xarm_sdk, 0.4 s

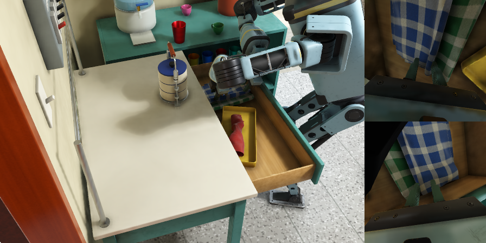R 321 24 53, 33 -23 -92, 43 -83 36, 28. L 451 110 50, 26 -27 -93, -47 81 -37, 32. Base. Camera 224 1427 1145, 21 -69 -69, -97 -26 -3
right.set_servo_cartesian([321.5, 23.8, 53.3, 158.5, -10.3, 31.4])
right.set_gripper_position(218)
left.set_servo_cartesian([450.7, 109.8, 49.6, -158.4, 4.8, -148.1])
left.set_gripper_position(245)
base.move(0.0, 0.0, 0.0)

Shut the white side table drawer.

right.set_servo_cartesian([316.6, 28.9, 64.1, 158.5, -10.3, 31.4])
left.set_servo_cartesian([445.5, 115.5, 60.5, -158.4, 4.9, -148.0])
base.move(0.0, 0.1, 0.0)
